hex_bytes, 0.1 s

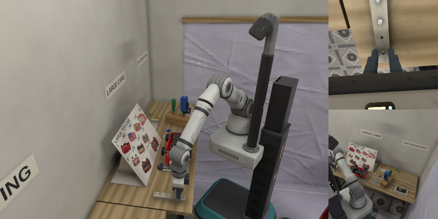R 51 830 769, 0 100 0, 17 0 98, 20. Camera 867, -1 45 89, 100 2 0

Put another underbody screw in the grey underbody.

7FD7FD806800800800E3F
